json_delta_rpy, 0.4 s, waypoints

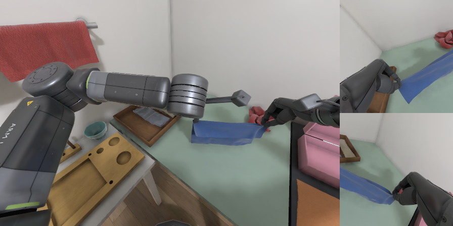R 495 -242 968, 14 16 -98, 99 5 15, 0, tips 11 43 124, 17 51 125, 7 45 62, -10 43 56, -22 42 51. L 483 -9 968, 15 -13 -98, -99 -6 -14, 0, tips 15 -37 125, 17 -51 125, 7 -45 62, -10 -43 56, -22 -42 51. Base. Head 12 32. Camera 170 16 1263, 73 17 -66, 20 -98 -4

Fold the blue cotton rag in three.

{"right": {"position": {"x": 12.9, "y": 0.1, "z": -17.8}, "rotation": {"roll": -0.3, "pitch": -3.0, "yaw": 0.0}, "thumb": {"thumb_x": 6.7, "thumb_y": 21.9, "thumb_z": -8.8}, "index": {"index_x": 3.0, "index_y": -20.7, "index_z": -10.1}, "middle": {"middle_x": 0.0, "middle_y": 0.0, "middle_z": -0.1}, "ring": {"ring_x": -0.1, "ring_y": 0.3, "ring_z": -0.2}, "little": {"little_x": 0.4, "little_y": 0.0, "little_z": 0.0}}, "left": {"position": {"x": 12.8, "y": 0.9, "z": -17.6}, "rotation": {"roll": 0.4, "pitch": -3.9, "yaw": 0.0}, "thumb": {"thumb_x": 2.6, "thumb_y": -24.9, "thumb_z": -10.2}, "index": {"index_x": 4.9, "index_y": 23.1, "index_z": -10.6}, "middle": {"middle_x": 0.0, "middle_y": 0.0, "middle_z": -0.1}, "ring": {"ring_x": -0.2, "ring_y": -0.3, "ring_z": -0.2}, "little": {"little_x": 0.7, "little_y": 0.8, "little_z": 0.8}}, "base": {"forward": 0.1, "left": 0.1, "turn_left": 0.0}}
